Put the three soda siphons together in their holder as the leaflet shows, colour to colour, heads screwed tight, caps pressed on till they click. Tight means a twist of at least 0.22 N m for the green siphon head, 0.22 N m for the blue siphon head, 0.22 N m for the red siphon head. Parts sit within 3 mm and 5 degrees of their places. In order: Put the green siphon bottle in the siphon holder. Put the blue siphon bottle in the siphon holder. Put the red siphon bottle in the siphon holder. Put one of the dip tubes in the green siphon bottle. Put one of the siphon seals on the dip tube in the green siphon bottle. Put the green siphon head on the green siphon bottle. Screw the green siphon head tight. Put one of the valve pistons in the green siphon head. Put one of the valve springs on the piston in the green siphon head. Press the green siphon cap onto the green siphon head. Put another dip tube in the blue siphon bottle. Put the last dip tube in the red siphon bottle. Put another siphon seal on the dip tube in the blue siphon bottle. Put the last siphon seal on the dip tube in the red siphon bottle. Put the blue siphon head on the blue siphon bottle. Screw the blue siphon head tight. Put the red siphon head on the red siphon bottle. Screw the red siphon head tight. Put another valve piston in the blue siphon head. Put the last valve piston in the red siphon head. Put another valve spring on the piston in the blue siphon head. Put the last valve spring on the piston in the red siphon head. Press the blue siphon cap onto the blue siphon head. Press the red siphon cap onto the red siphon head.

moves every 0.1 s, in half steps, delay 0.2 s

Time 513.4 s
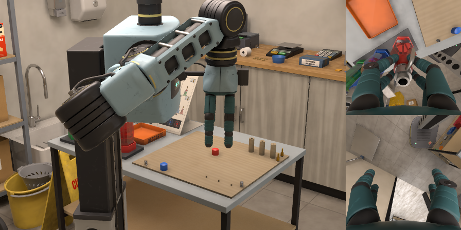C519 R522588480500600500511500599111t519434631i519566631m481566631r481434631e465568443 L445656729500600500544500410011t518513631i519486631m481483631r481516631e455616655

L500502500500536500500r500466479
L500502500500568500500i500531481m500534480r500465479
L500500500500598500500t499479488i500531480m500535479r500465478
L500500500499618498500t499476486i500535476m500538475r500461474
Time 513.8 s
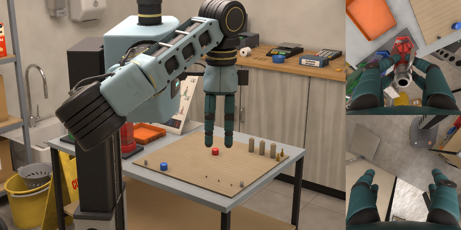C519 R523588479500600500511500599111t519434631i519566631m481566631r481434631e465568443 L445656729500600500528500404007t519510630i519488630m481484630r481515630e454615655

L500500500499628498500t499474483i500538471m500541470r500458469
L500502500499630498500t499473483i500539470m500543469r500457467
L503500501499630498500m500542469
L503500501499630498500t499474484
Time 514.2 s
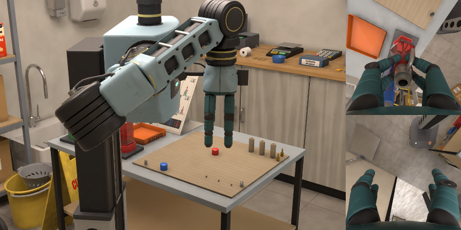C519 R522588479500600500511500599111t519434631i519566631m481566631r481434631e465568443 L445656729499600500468500405005t519510629i519489630m481484630r481515630e450611654

L501500502499630498500r500458468
L500500500499630498500e480474498
L502500499499630498500e491488499
L502500499500630500500e496494499
